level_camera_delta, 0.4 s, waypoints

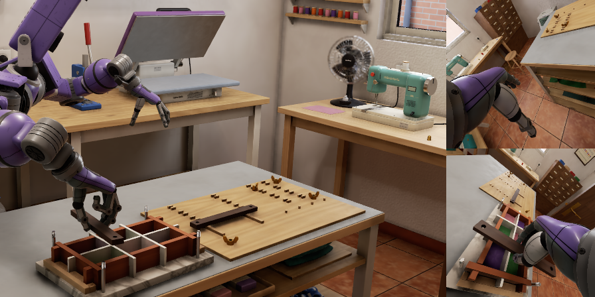R -246 528 1258, 3 100 -3, 82 -1 57, 22, tips 15 29 124, 24 66 125, 7 66 125, -10 42 56. L -236 533 2189, 0 100 0, -100 0 -7, 96, tips 15 12 123, 21 -106 124, 4 -106 125, -13 -107 122. Base. Camera 654, 1 27 96, 100 -4 0

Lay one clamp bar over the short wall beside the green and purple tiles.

R466512469500482501485t501511497i499494498m500494498r500500500 L500500500 B500500500
